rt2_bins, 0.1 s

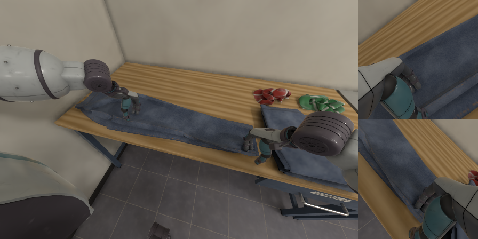R 557 -162 832, -21 -12 -97, 84 49 -24, 50, tips 21 23 153, 30 93 155, 6 93 155. L 504 438 852, -26 -4 -96, -95 -15 27, 50, tips 22 -22 153, 30 -93 155, 5 -93 155. Base. Head 25 50. Camera 224 33 1319, 58 27 -77, 42 -91 0

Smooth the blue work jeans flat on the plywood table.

0 128 128 128 128 128 128 143 128 128 128 128 128 128 128 129 128 125 128 123 128 128 128 148 128 128 128 128 128 128 128 128 128 128 128 128 128 128
